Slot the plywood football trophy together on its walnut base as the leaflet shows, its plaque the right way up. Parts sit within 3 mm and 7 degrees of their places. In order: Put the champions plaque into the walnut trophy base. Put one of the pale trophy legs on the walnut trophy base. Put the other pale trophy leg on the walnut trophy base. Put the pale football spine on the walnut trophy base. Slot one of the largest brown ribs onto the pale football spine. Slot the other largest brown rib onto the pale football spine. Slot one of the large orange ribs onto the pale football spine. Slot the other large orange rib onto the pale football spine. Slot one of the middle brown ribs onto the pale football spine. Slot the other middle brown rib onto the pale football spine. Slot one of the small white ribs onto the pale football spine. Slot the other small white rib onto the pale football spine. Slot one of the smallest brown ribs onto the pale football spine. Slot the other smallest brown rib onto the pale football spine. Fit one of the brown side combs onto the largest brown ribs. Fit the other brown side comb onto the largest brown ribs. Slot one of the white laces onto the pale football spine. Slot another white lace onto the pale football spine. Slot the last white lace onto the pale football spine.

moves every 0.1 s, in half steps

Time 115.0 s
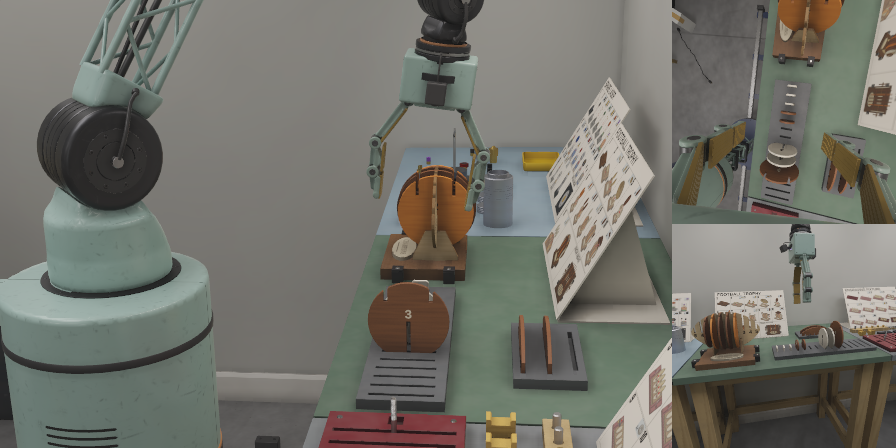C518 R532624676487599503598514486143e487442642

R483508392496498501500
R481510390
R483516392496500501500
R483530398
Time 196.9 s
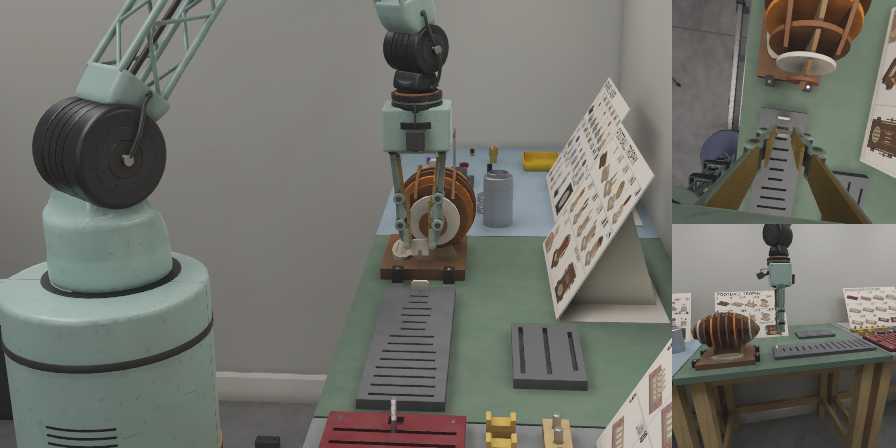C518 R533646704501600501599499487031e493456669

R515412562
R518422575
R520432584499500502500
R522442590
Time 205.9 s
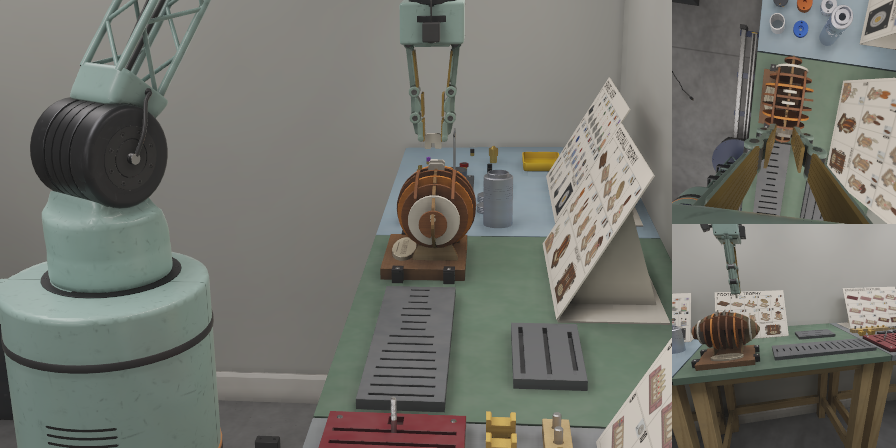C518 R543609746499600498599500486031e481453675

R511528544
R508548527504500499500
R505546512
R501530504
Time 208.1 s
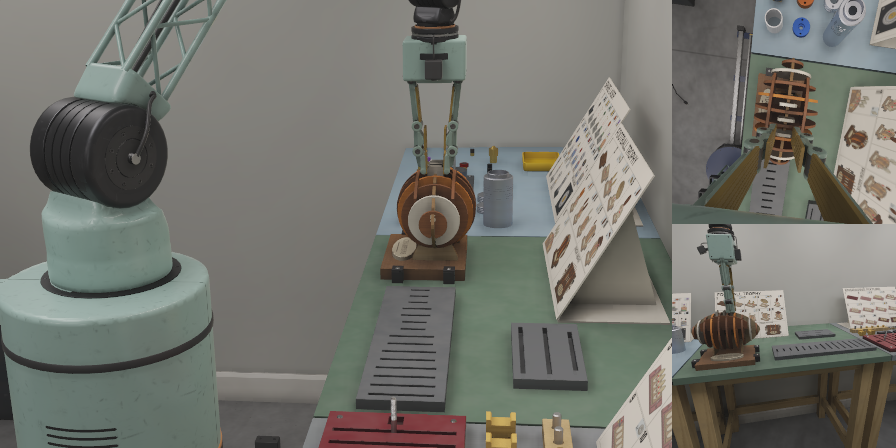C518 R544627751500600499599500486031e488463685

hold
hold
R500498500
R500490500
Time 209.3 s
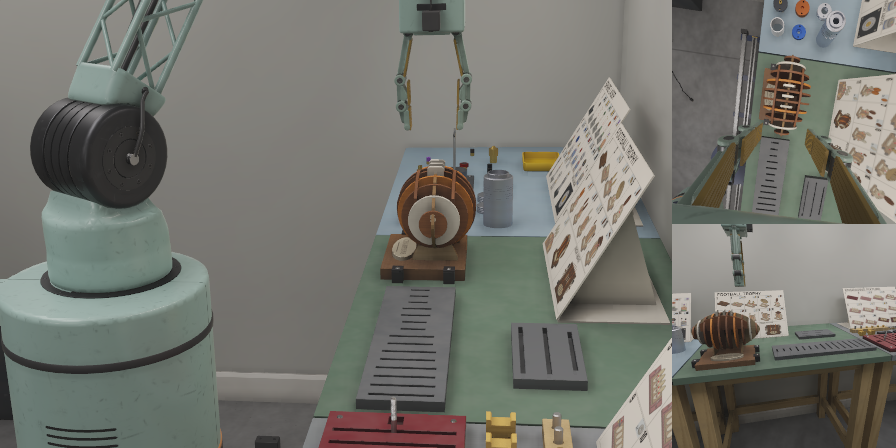C518 R542602738501600501599499487092e477447667

R497484472498500501540
R500496485495500503533
R499500496
hold
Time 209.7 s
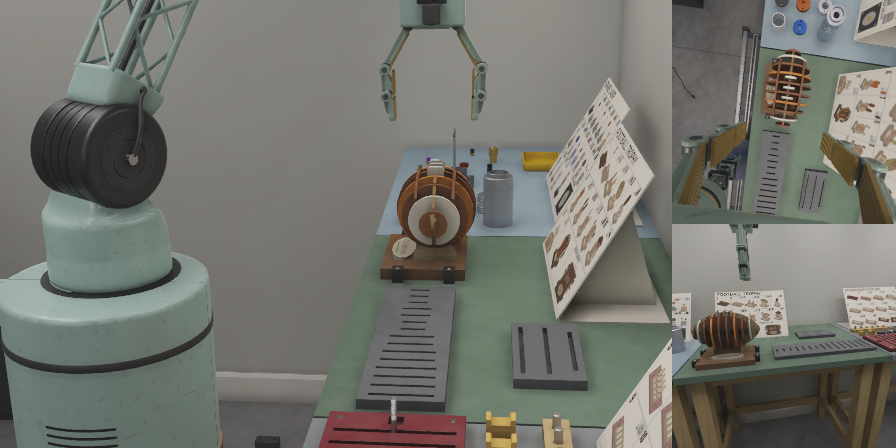C518 R542599734500600500599500487140e476446664

hold
R500500500500500500500
R500500500
hold
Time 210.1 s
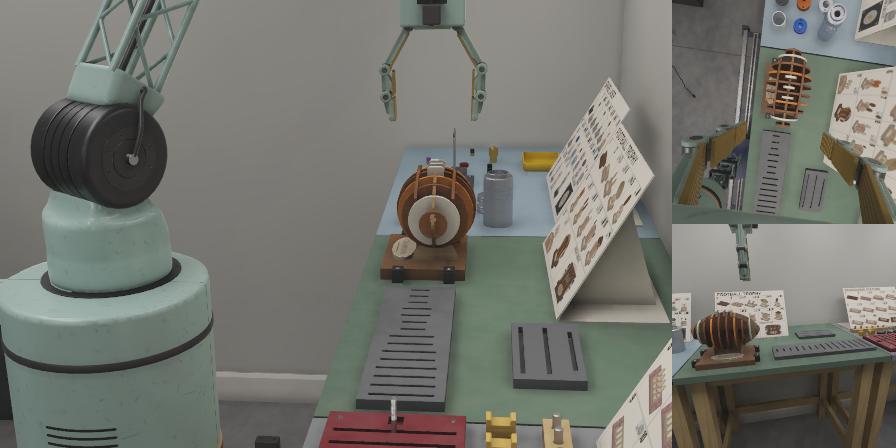C518 R542600734500600500599500487140e477446664

hold
hold
hold
hold
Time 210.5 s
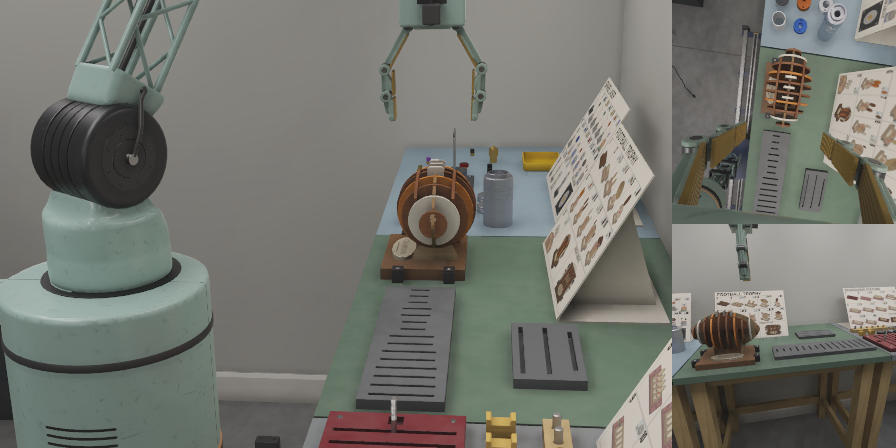C518 R542600734500600500599500487140e476446664

hold
hold
hold
hold
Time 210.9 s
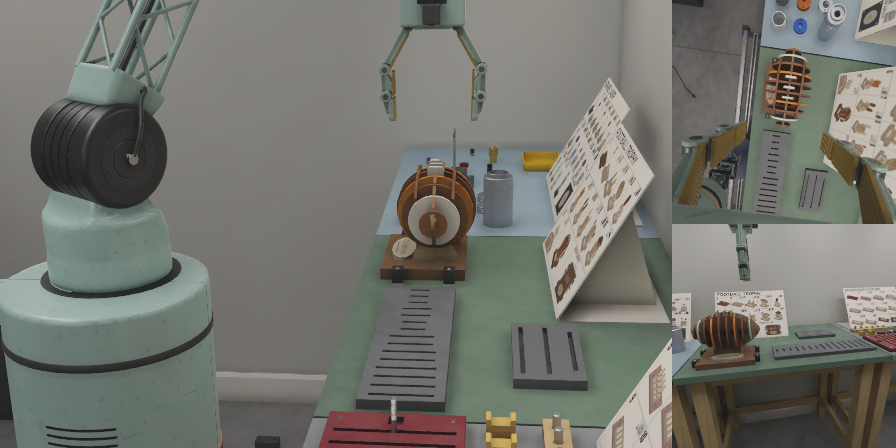C518 R542600734500600500599500487140e476446664

done
